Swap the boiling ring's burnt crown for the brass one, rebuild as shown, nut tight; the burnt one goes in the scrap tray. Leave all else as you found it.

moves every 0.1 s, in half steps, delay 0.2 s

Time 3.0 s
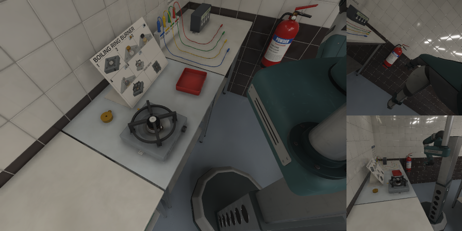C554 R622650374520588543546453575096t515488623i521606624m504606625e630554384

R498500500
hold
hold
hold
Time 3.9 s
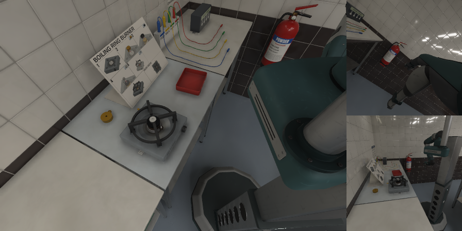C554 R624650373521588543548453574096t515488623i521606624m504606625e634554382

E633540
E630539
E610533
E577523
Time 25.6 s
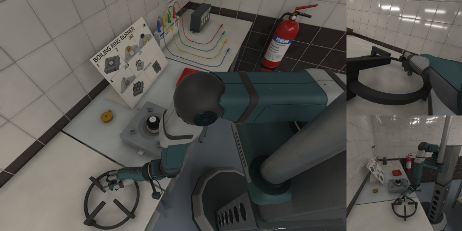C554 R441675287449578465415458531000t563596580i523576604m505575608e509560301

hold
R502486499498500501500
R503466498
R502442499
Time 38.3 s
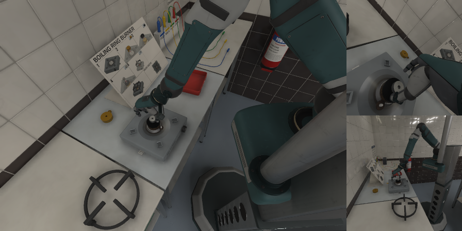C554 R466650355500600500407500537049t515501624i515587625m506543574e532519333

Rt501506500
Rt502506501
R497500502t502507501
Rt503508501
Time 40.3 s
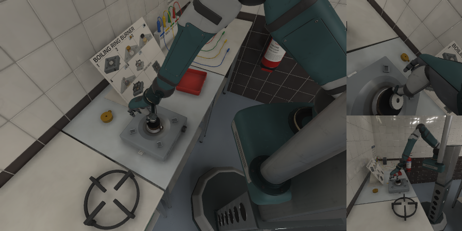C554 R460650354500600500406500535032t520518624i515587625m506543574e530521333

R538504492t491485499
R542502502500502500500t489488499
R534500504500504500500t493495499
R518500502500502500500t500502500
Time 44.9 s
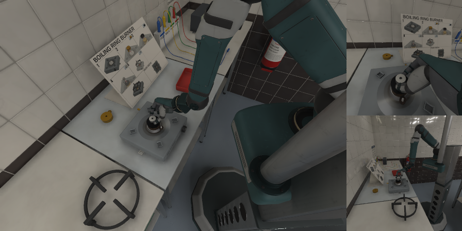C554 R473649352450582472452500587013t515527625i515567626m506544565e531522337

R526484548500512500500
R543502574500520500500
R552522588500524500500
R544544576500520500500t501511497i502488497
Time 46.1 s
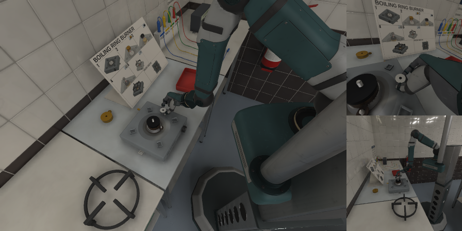C554 R483661372445582481468500595013t516527624i515566625m506545562e531532351

Rt500505499i501494499
Rt499500500i499500500
Rt500498500i500502500
Rt500496500i500504500
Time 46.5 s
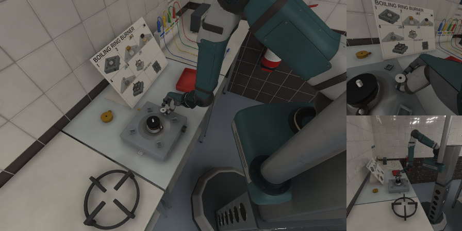C554 R484661372445582481468500595014t516527625i515566626m506546562e531532351

Rt500490500i500511500m500499503
Rt499476499i500525499m500498507
Rt499474498i501527498m500498508
Rt499477497i501523497m500499507
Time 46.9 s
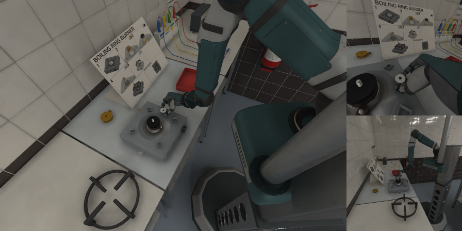C554 R484661372445582481468500595019t516523625i515570626m506545563e531532351

Rt499485497i500505499m500500505
Rt499501500i499495501m500500504
Rt500508502i499492502
Rt500510502i500494501
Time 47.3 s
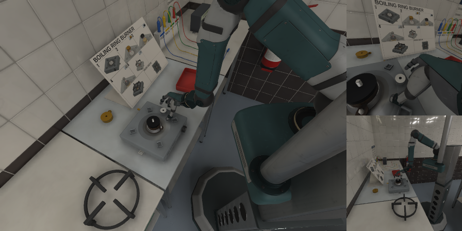C554 R484661372446582481468500595059t515496622i516597623m506543572e531532351

hold
R500500500
Rt500502500
hold
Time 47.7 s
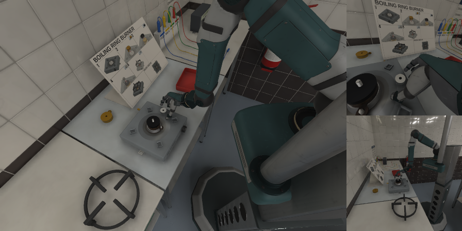C554 R484661372445582481468500595047t515504624i515589625m506543574e531532351

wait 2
R500488500
R500470500
R500452500
R502440499
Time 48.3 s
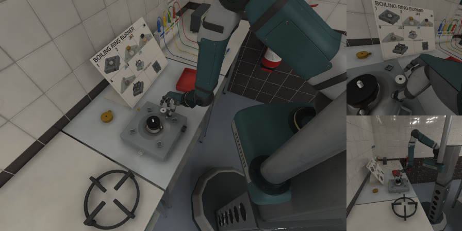C554 R483659372445582481468500595046t515505624i515589625m506543574e531531351

R496442491500498500500t500499500
R486454475500494500500
R476472459500488500500
R468488447500486500500
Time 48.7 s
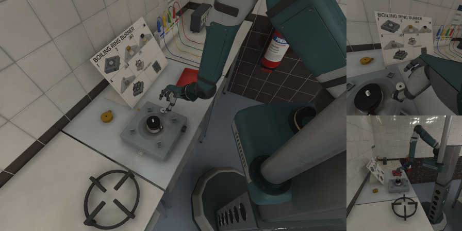C554 R483648371446582481467500594046t515505624i515589625m506543574e537521346

R466498441500484500500
R465500439500484500500
R471512447500486500500
R478530462500490500500
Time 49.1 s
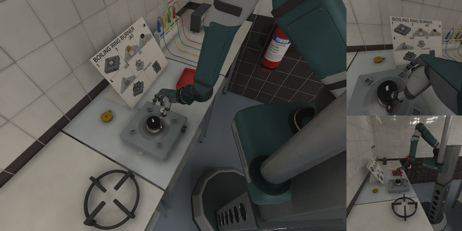C554 R477645360448582476457500590046t515505624i515589625m506543574e536518340

R486540478
R493538490
R500524496500500500500
R501510497
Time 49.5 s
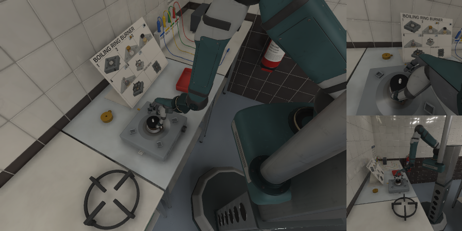C554 R473652353450582472452500588046t515505624i515589625m506543574e531523337

R502502499500500500500
R500500500
hold
Rt500505500i500494500
hold
Rt500505500i500494500
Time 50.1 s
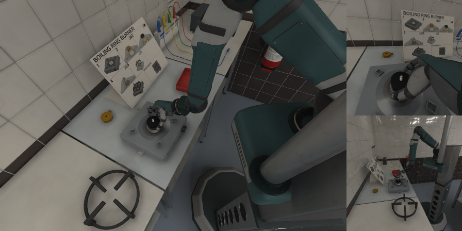C554 R473654352450582472451500587046t515505624i515589625m506543574e529526338

Rt500505500i500494500
Rt500504500i500494500
Rt500504500
Rt500504500i500501500
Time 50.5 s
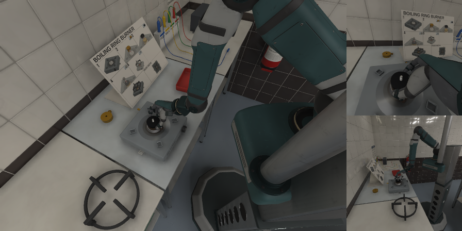C554 R473654352450582472451500587038t515510624i515582625m506543574e529526338

Rt500503500i500497500
Rt500508499i500491499m500500498
Rt500514499i501484498m500500497
Rt501515499i502484498m500500497
Rt501517498i502483498m500500497
Rm500500497
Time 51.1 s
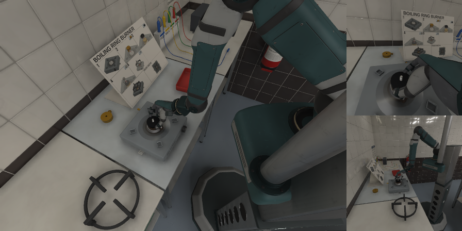C554 R473654352450582472451500587033t515513624i515579625m506543572e529526338

Rm500500497
Ri501483497m500500497
R500490500
R499474503m500500497
R497460499
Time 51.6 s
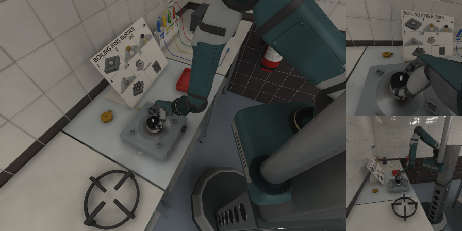C554 R473654352450582472451500587032t515514624i515578625m507543567e529526338

R495450492500498500500m500500497
R483462470500492500500
R465488439500484500500
R454516422500480500500m500501499
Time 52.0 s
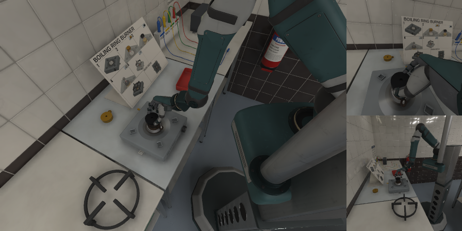C554 R472645351450582472450500587032t515514624i515578625m507543564e533519336

R454538422500480500500
R468552442500486500500
R484560472
R497556492
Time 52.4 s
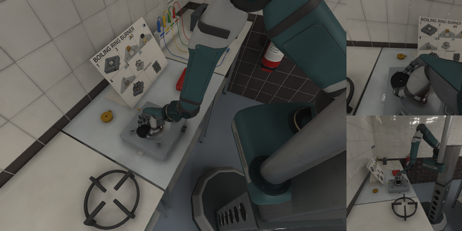C554 R463650336455582465439500580033t515514624i515578625m507544563e528522329

R501542497
R502524499
R502510499
R502502499500500500500
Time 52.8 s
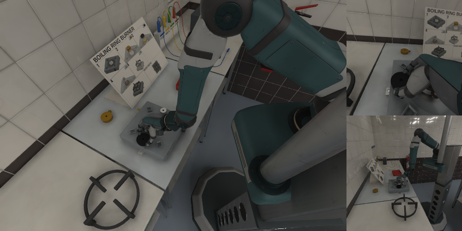C554 R462661334455582464438500579033t515514624i515578625m507544563e521532328

hold
hold
R500500500
hold
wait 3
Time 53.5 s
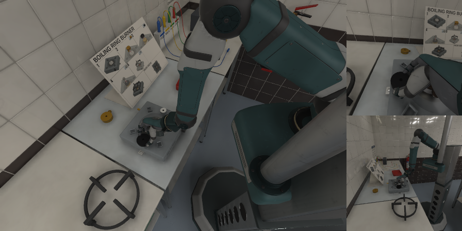C554 R462661334455582464438500579033t516513624i515578625m507544563e521533328

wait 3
Rt500512499i502488499
R500502500t500503500i501497500
Rt500499500i500501500
Rt500496500i499503500
Rt499495500i499506500m500500501
Rt499491500i499511500m500499505
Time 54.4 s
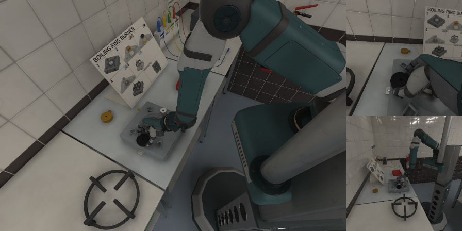C554 R462661334455582464438500579034t516513625i515579625m507544563e521533328

Rt499491500i500512500m500500506
Rt499492499i500510499m500500506
Rt499494499m500500506
Rt499504500i500497500m500500505
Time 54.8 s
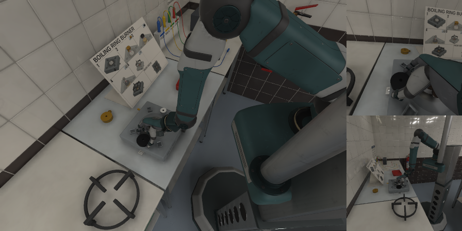C554 R462661334455582464438500579046t515505625i515588626m507544567e521533328

Rt500512500i501488501m500500501
Rt500519500i501482501m500500497
R501496502t500518500i501483500
R501478502t500507500i500492500m500500497
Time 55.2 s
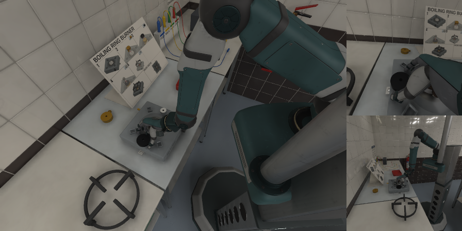C554 R462661334455582464438500579047t516504624i515589625m507544573e520533328

R502456503t500506499i500495499m500500497
R512440518500504500500t501500500i500500499m500500497
R525438539500510500500m500500499
R541460567500516500500m500500502
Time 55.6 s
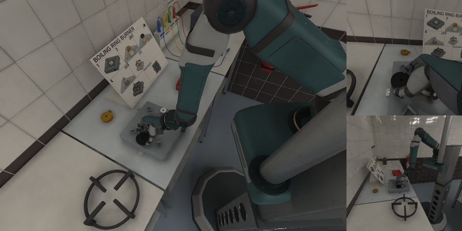C554 R463657335455582465438500579033t515514625i515580626m507544569e523529328

R549492580500520500500t500493500i500506500m500500506
R541524567500518500500t499491500i499509501m500500506
R525542543500510500500m500500505
R511544521i500504500
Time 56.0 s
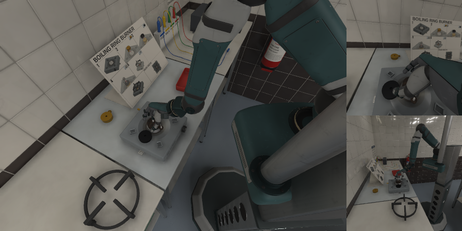C554 R470649347451582470447500585034t516513625i515581625m507544569e530521333

R505534508500502500500
R502518503
hold
hold
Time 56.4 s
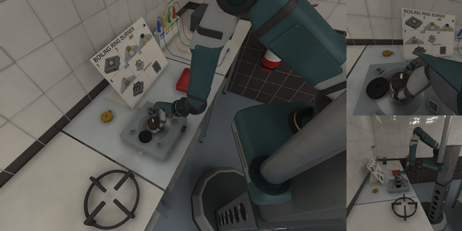C554 R473657352450582472451500587046t515505625i515589626m507544574e527528338

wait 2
Rt500504500i500495500
hold
Rt500504500i500495500
Rt500503500i500495500
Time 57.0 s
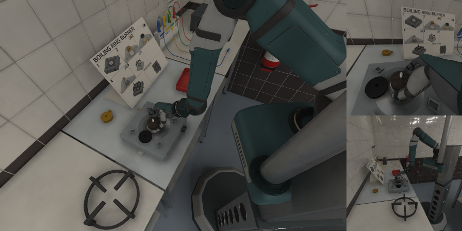C554 R473657353450582472452500587043t515507625i515587625m507544574e527529339

Rt500503500i500495500
Rt500503500i500495500
Rt500503500i500495500
Rt500503500i499500500
Rt500499500i500501500
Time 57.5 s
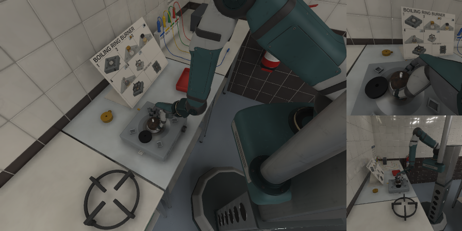C554 R473657353450582472452500587035t515511625i515580625m507544574e527529339

Rt501506499i501493499m500500499
Rt501514499i502484498m500500497
Rt501520497i502479496
Rm500500497
Rt501521497i502479496m500500497
Rm500500497
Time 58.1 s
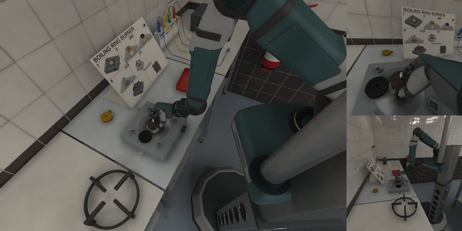C554 R473657353450582472451500587032t515513624i515577625m507544572e527529339

Rm500500497
Rm500500497
R500496500
R500482500m500500497
R500466500
R501452502t502521497m500500497
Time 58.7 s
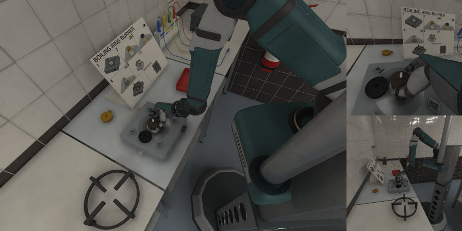C554 R473657353450582472451500587032t515513624i515577625m507544567e527529339

R502448503
R504450514500502500500
R512458530500508500500i502480496m500501499
R526474559500514500500
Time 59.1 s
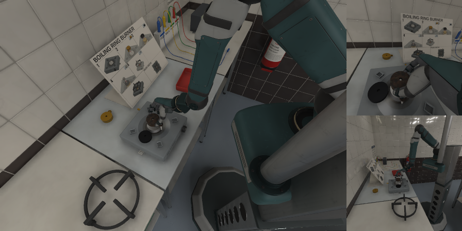C554 R473649353450582472452500588032t515513625i515577625m507544564e532521337

R537490583500520500500
R543498596500524500500
R544500598500524500500
R548502600501524502500
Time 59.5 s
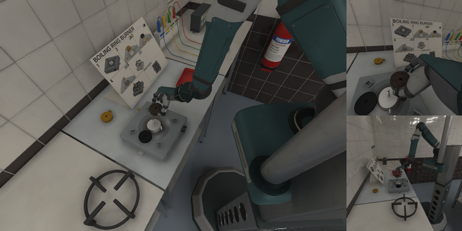C554 R477643364448582477460500592032t515513625i515577625m507545563e538516340

R551504598500524500500
R556508595500524500500
R558512593502524499500
R561514591502522499500
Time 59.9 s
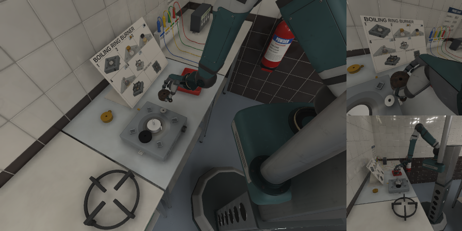C554 R486643385444582486477500597032t515513625i515577625m507545563e544517350

R565518589502522499500
R568520587500524500500
R572522585500524500500
R570522583502522499500
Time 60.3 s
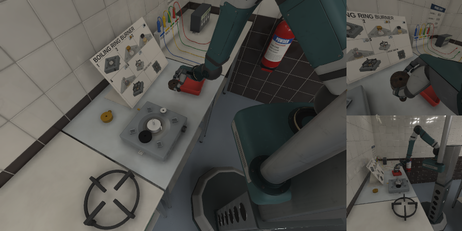C554 R498646404443582496493500600032t515513625i515576625m507545563e549521359

R570524579502520499500
R566524569502518499500
R558520560500516500500
R544514546500512500500
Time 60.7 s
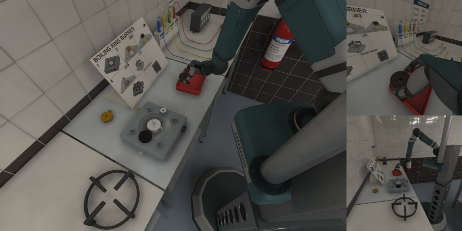C554 R512652421443582505509500600032t515513625i515576625m507545563e555526369

R531510530500508500500
R519504514
R508500505
hold
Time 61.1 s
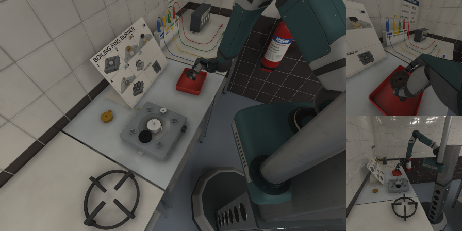C554 R520655431444582510518500598032t515513625i515576625m507545563e560530374

hold
hold
R501502502501500502500
R507518510501502502500
R509538518500504500500
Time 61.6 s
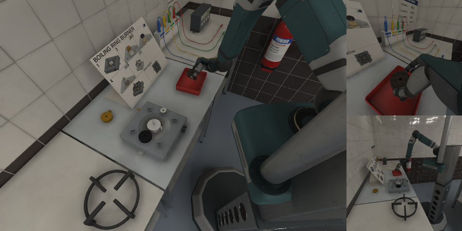C554 R521655432444582511518500598032t515513625i515576625m507545563e560530375

R508558516
R505566511
R503556505
R503538501
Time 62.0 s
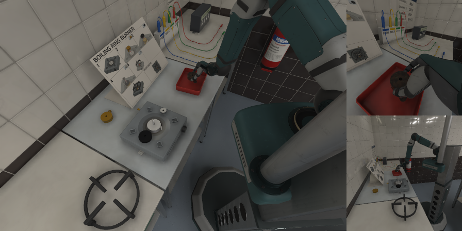C554 R522665435444582511520500598032t515513625i515576625m507545563e559537379

R503518501
R502506499
hold
R502500499
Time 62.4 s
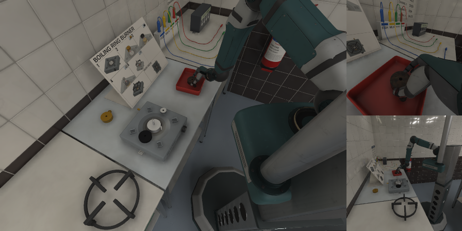C554 R523672435444582512520500598032t515513625i515576625m507545563e558545382

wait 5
Rt501511499i501490499
Rt500499500i500499500
Rt500498500i500502500
Rt500496500i500504500
Rt500491500i500511500m500499503
Rt500486500i500516500m500499506
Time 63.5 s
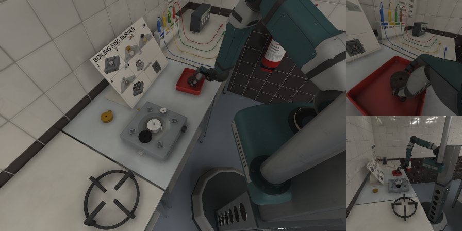C554 R523672435444582512520500598035t515511625i515578625m507545563e558545382

Rt500491500i500512500
Rm500500506
Rm500500506
Rt500501500
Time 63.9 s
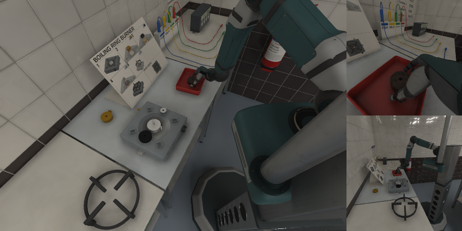C554 R523672435444582512520500598054t515499625i515593626m507544568e558545382

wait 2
Rm500500501
hold
R501488502
R503470501
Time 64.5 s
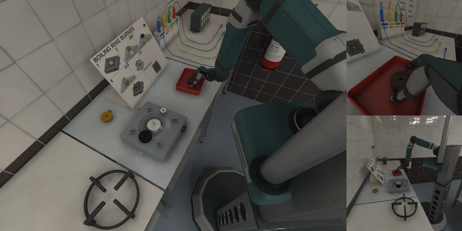C554 R523672435444582512520500598053t515500625i515593626m507544574e558545382

R497448492
R487430480500496500500
R468430461500490500500
R448446438500486500500
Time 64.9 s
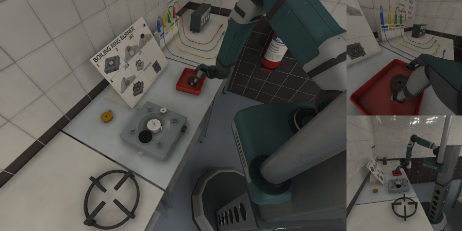C554 R523666435444582512520500598053t515500625i515594626m507543574e559540380

R435460421500480500500
R430464414500478500500
R429466412500478500500
R429470412498478501500
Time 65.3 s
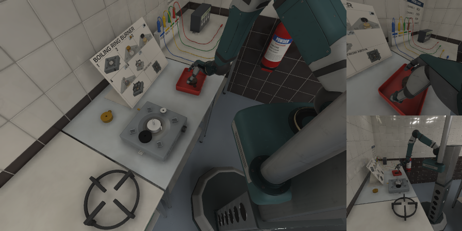C554 R514654423443582507510499599053t515500625i515594626m507543574e556528371

R427474414498476501500
R426476412500476500500
R425480410500476500500
R427484409498476501500
